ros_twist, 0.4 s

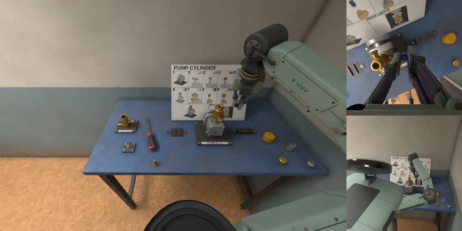R 714 -105 209, 29 -7 -95, -11 -99 4, 11. Base. Camera 235 24 533, 70 21 -69, 29 -96 0

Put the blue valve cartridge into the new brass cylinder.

twist: {linear: {x: -0.026, y: 0.136, z: 0.045}, angular: {x: 0.14, y: 0.68, z: 0.01}}
gripper: {position: 0.008}
cmd_vel: {linear: {x: 0.000, y: 0.000}, angular: {z: 0.000}}
